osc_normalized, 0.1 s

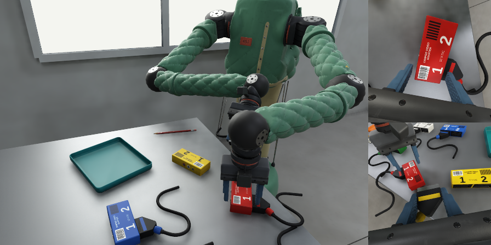R 854 169 98, 79 3 -62, 4 -100 0, 46. L 1028 246 38, -7 3 -100, -30 95 5, 68. Camera 1555 358 524, -78 -43 -46, -49 87 2

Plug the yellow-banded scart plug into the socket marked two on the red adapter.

[0.000, 0.000, 0.000, 0.000, 0.000, 0.000, 0.34, 0.000, 0.000, 0.000, 0.000, 0.000, 0.000, -0.24]
